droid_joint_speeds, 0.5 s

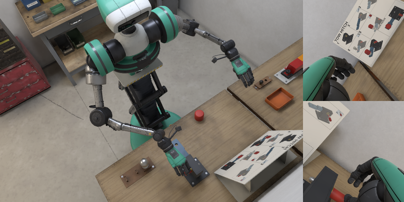R joints 40 30 -54 84 -2 -44 59, 640 -125 992, 45 3 -89, 89 5 45, 22, tips 16 28 123, 22 64 126, 5 65 126, -13 55 122, -28 60 109. L joints -25 46 29 119 52 -48 -19, 439 441 1061, 37 19 -91, -90 30 -31, 75, tips 15 -2 124, 21 -91 125, 4 -92 125, -12 -92 122, -27 -90 109. Torso joints 405. Base. Camera 922 -332 2166, -52 21 -83, 53 84 -13

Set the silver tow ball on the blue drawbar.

[0.16, 0.20, -0.15, 0.11, -0.62, 0.90, -0.29, 0.29, -0.002, -0.037, 0.004, -0.001, 0.038, 0.000, 0.000, 0.038, 0.000, 0.000, 0.054, 0.000, 0.003, 0.047, 0.000, 0.00, 0.00, 0.00, 0.00, 0.00, 0.00, 0.00, 0.22, 0.000, 0.000, 0.000, 0.000, 0.000, 0.000, 0.000, 0.000, 0.000, 0.000, 0.000, 0.000, 0.000, 0.000, 0.000, 0.001, 0.000, 0.000, 0.000]
